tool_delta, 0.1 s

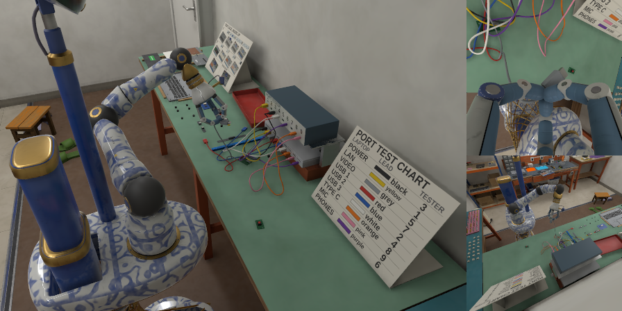R -66 670 1170, 49 84 -24, 2 -29 -96, 0, tips 0 -7 133, 6 4 130, -7 6 134. Base. Camera 1722, -2 57 82, 100 3 0

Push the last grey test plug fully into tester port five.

R532475495512508480517t500520482i480488479m525483472 B500500500
